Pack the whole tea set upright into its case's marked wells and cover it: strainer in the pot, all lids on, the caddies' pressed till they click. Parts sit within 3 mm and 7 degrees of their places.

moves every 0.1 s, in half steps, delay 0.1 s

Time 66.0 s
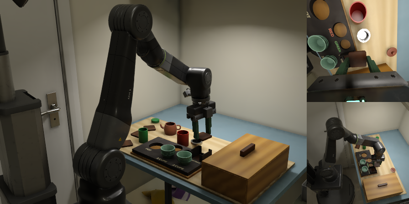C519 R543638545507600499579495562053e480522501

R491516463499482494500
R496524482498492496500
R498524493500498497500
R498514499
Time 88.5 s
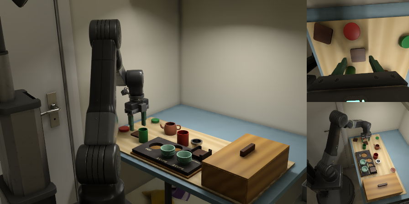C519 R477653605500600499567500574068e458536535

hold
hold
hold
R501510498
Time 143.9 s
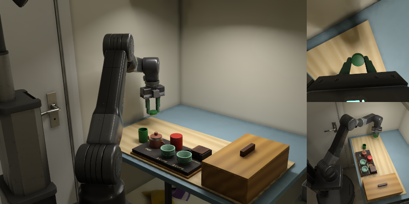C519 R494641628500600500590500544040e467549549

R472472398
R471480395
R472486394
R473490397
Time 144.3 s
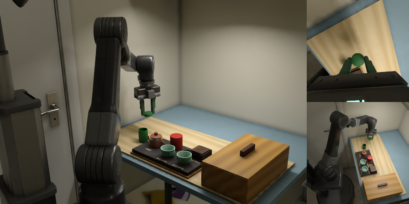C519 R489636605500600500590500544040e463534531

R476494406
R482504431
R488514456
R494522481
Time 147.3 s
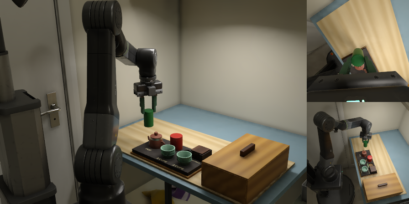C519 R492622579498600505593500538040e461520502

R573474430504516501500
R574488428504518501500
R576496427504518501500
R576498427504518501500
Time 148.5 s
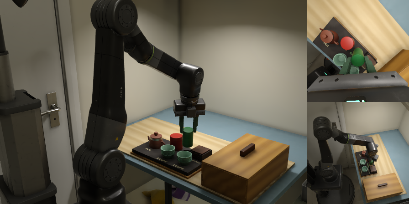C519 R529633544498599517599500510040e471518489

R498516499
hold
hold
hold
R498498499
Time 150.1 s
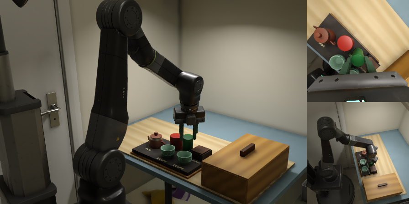C519 R529639544499598517599500510040e474519493

R499510512477500497500
R499510512477500497500
R500508507484500498510
R498504503
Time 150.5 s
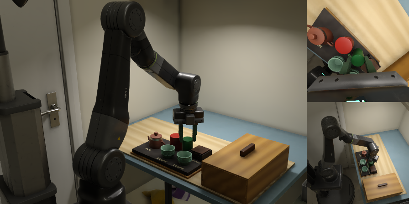C519 R529642546500600504599500510040e476521500

R500500500498500499500
hold
hold
hold
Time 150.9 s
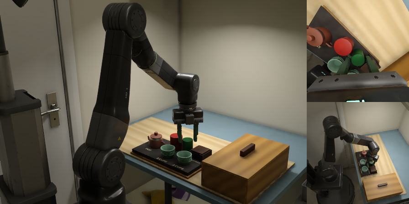C519 R529643547501600500599499510050e477522501

R500482497
R502462494500502500484
R515438484500510500500
R532426471499518502500
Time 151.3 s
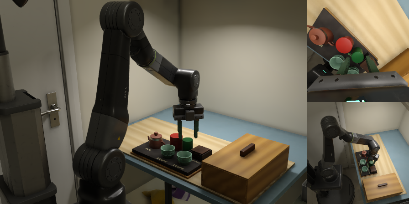C519 R530635545501600500600499507039e474520497

R550434457499526502500
R561452449500532500500
R568470444500536500500
R570482440500536500500
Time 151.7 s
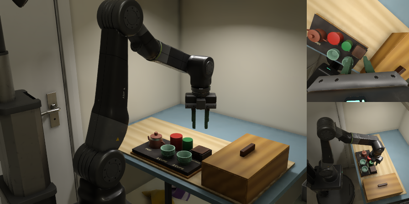C519 R541624537500600500599500487034e475519492

R570492440500536500500
R570496440498538499500
R570498440498538499500
R570500440500538500500
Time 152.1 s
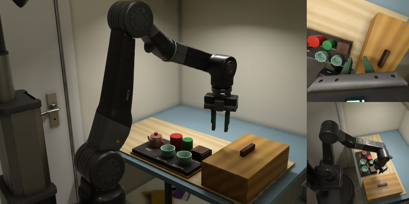C519 R557623524500600500591500459034e482520490

R570500440500538500500
R566502442498536499500
R553508453498528499500
R537514468500520497500
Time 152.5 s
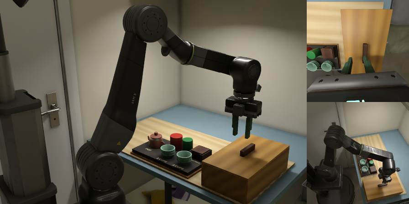C519 R573623511499600500577501436034e492523489

R518522483500510497500
R504524495
R497514500500500500500
hold
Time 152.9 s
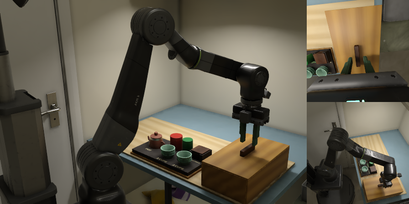C519 R577628508500600500572500431034e497525489

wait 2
R497500500
R497506500
R496518499
R496526499
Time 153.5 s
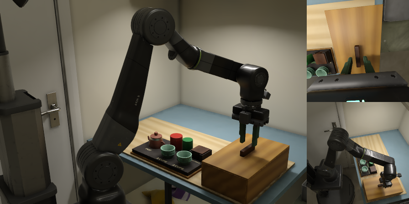C519 R577629508500600500572500431034e498526490

R497528500
R498524499
R498514499
R498506499500500500467
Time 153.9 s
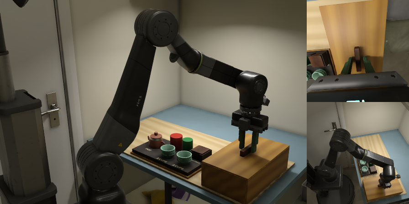C519 R576635508500600500572500431034e500527491

R497502500
hold
hold
hold
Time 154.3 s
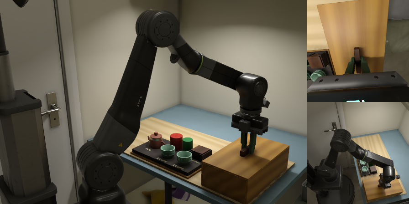C519 R576636508500600500572500431016e500527491

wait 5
R496498499
hold
hold
R496482502
R494460505
R486434519500504500500
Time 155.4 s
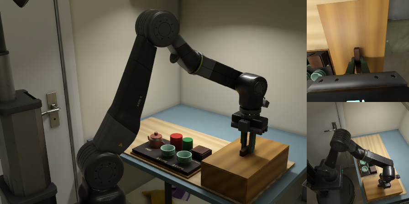C519 R576635508500600500572500431016e500527491

R475416533500508500500
R464418548500514497500
R457432557501524498500
R455448556500530500500
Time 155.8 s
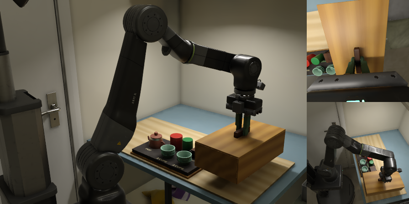C519 R571619515500600500567500426016e490523490

R459460547500532500500
R463468539503534500500
R463474535502536501500
R463480532500536500500
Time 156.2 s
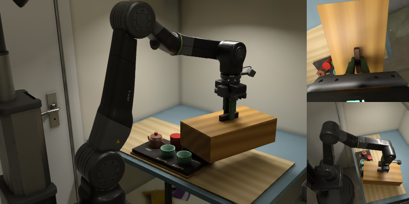C519 R562610526500600500546500411016e482520490

R464486531500536500500
R465488526500534500500
R466490525500534500500
R465492523500536500500
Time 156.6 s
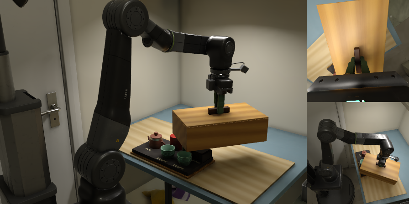C519 R554608533500600500519500402016e478519490

R464496521500536500500
R463496519503536500500
R461496518503536500500
R460496517500536500500
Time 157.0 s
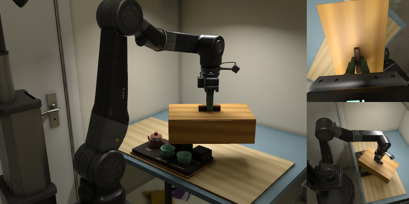C519 R546607538500600500487500401016e473518488

R458496516499536502500
R456496515500534500500
R454496515500534500500
R449496514500536500500
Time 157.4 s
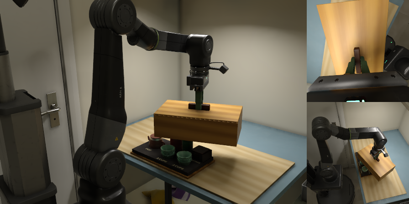C519 R538607542500600500463500407016e469517487

R442496514502536501500
R428498513502534501500
R419498514500532500500
R428504513500522500500
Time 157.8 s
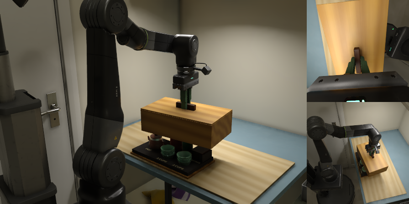C519 R524607545500600500439500421016e464516483

R446512509
R472520504502502501500
R491524498
R500514497500500500500
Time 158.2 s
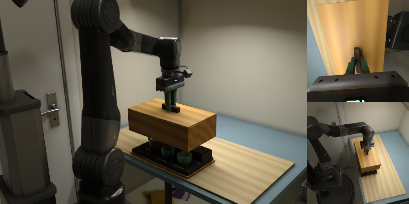C519 R512610547500600500431500428016e460516480

R501502498
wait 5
R501498498
hold
hold
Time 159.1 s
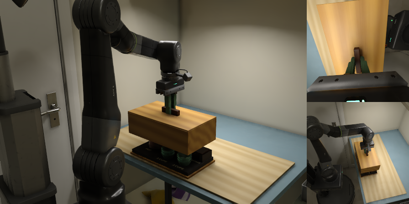C519 R513613547500600500431500428016e460516481

hold
R501518498499500502500
R504540498499500504500
R507556500498500506500
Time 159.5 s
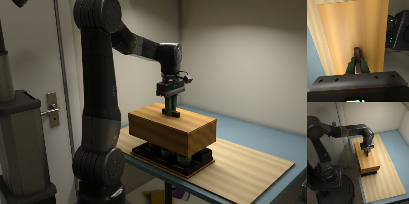C519 R513616547499600500431499428016e461516482

R510560500498500506500
R506550499
R500532497
R492516497
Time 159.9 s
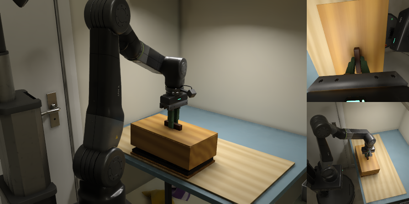C519 R514629547496600499431496428016e466518491

R491506498
R491502498501500498500
R494504498502500497500
R495504496501500496500
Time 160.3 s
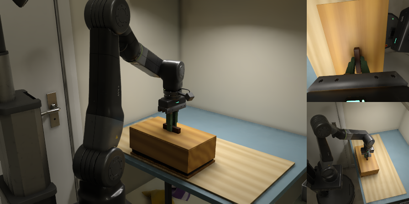C519 R513631547497600499431497428016e466518491

R497504498501500496500
R498510499
R500514497
R500508497
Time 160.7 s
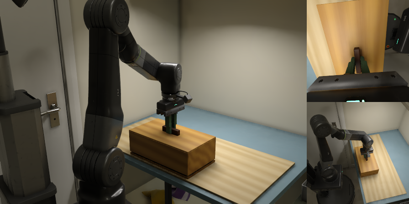C519 R513633547500600500431499428016e466518491

hold
R500498500
hold
R500500500501500498510
R498500499501500498508
hold
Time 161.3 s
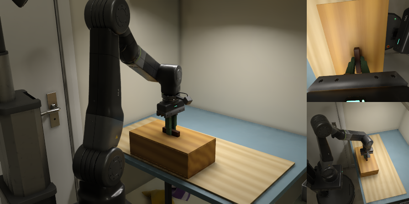C519 R513634547500600500431500428016e466518491

hold
R501496498500500500540
R501478498500500500540
R500456500500500500540
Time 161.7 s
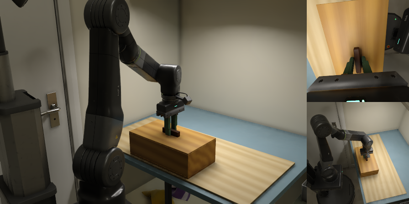C519 R513634547500600500431500428024e466518491

R498432499500500500536
R500418497
R500422497
R500438500
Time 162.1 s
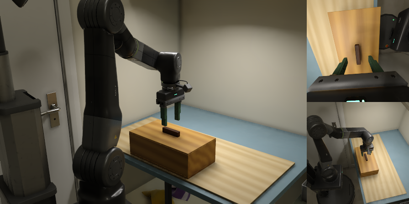C519 R513620547500600500431500428064e462516484

R500464500
hold
hold
hold
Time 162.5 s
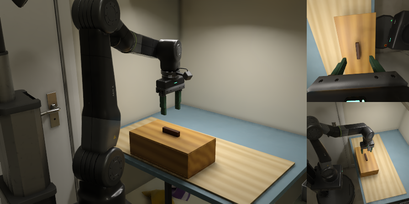C519 R513611547500600500431500428070e460516480

hold
hold
hold
hold
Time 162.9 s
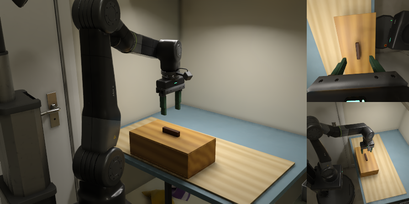C519 R513612547500600500431500428070e460516480

hold
hold
hold
hold
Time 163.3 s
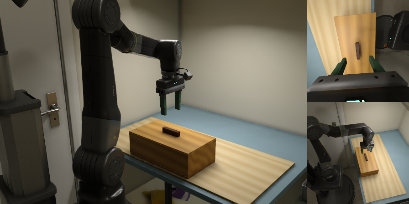C519 R513612547500600500431500428070e460516480

done
